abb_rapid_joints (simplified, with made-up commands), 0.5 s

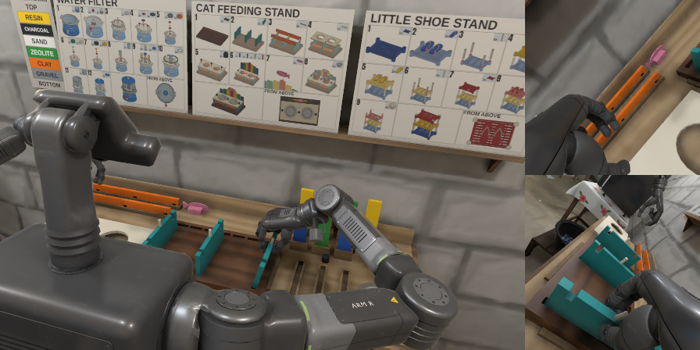R joints 78 58 -68 99 121 -63 -61, 478 -173 885, 8 24 -97, -1 97 24, 7, tips 15 34 124, 24 56 125, 6 56 125, -10 42 56, -22 41 51. L joints 89 76 -66 103 85 -69 10, 511 378 958, 1 0 -100, -96 30 -1, 40, tips 15 -19 124, 24 -75 125, 6 -74 125, -10 -41 66, -22 -39 59. Torso joints 202. Base. Camera -284 -342 1510, 86 22 -47, 26 -96 3
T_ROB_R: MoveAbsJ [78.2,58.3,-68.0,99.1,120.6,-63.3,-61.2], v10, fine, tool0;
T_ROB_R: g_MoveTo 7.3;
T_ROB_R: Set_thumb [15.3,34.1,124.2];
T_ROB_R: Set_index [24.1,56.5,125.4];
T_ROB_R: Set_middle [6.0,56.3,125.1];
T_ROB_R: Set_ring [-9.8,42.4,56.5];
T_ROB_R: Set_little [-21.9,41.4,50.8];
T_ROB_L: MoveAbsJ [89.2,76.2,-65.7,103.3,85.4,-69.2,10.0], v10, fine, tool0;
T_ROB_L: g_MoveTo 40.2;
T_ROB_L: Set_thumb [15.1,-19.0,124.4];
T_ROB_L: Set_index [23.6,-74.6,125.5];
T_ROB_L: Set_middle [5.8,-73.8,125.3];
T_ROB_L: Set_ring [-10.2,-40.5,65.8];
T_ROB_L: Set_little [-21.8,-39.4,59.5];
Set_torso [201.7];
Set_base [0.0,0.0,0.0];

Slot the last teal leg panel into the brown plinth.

T_ROB_R: MoveAbsJ [84.2,53.3,-72.7,100.9,109.9,-67.4,-48.3], v50, fine, tool0;
T_ROB_R: g_MoveTo 0.0;
T_ROB_R: Set_thumb [16.2,48.3,119.5];
T_ROB_R: Set_index [22.8,49.9,123.2];
T_ROB_R: Set_middle [5.6,49.8,122.1];
T_ROB_R: Set_ring [-9.9,42.2,56.6];
T_ROB_R: Set_little [-21.2,40.6,51.2];
T_ROB_L: Set_thumb [15.3,-19.5,124.5];
T_ROB_L: Set_index [23.7,-74.2,125.5];
T_ROB_L: Set_middle [5.8,-74.0,125.3];
T_ROB_L: Set_ring [-10.2,-40.8,66.0];
T_ROB_L: Set_little [-21.3,-39.6,59.5];
Set_base [0.0,0.1,0.0];
